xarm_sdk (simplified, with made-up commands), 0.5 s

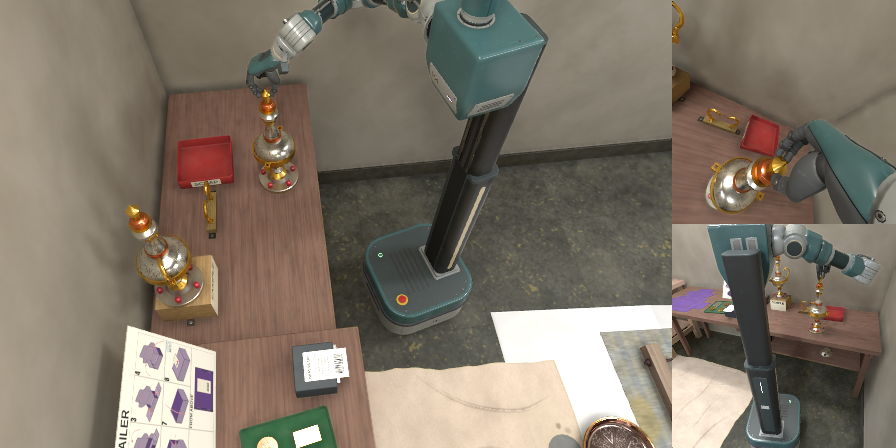R 474 -308 1132, 1 1 -100, 87 -49 0, 22, tips 14 26 124, 24 63 126, 6 63 125, -10 43 56, -22 42 51. Base. Camera 668 761 2165, -19 -48 -86, -93 36 0
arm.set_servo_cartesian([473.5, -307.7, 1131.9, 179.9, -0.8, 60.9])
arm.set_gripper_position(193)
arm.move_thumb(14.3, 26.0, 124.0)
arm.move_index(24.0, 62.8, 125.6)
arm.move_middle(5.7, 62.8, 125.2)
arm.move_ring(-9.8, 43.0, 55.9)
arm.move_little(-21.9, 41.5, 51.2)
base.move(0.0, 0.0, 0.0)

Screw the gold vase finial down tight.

arm.set_servo_cartesian([473.2, -307.5, 1131.2, 179.9, 0.2, 52.4])
arm.set_gripper_position(255)
arm.move_thumb(14.8, 22.5, 124.2)
arm.move_index(24.3, 67.2, 125.8)
arm.move_middle(5.7, 67.3, 125.5)
arm.move_ring(-9.9, 43.2, 55.7)
arm.move_little(-21.4, 41.4, 51.6)
base.move(-0.1, 0.0, 0.0)
